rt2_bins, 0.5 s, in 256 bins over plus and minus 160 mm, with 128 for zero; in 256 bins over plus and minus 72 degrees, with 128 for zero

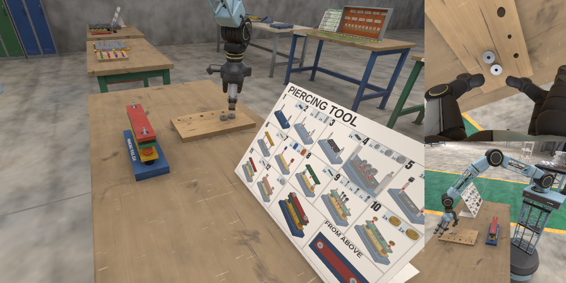R 748 -465 82, 2 0 -100, 100 4 2, 41, tips 0 -33 159, 30 125 157, 0 31 160, -30 125 157. Base. Camera -144 -483 471, 84 9 -54, 11 -99 1

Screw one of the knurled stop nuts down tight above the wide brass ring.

0 131 126 109 128 128 129 186 128 127 127 128 128 128 128 128 128 128 128 128 128 128 128
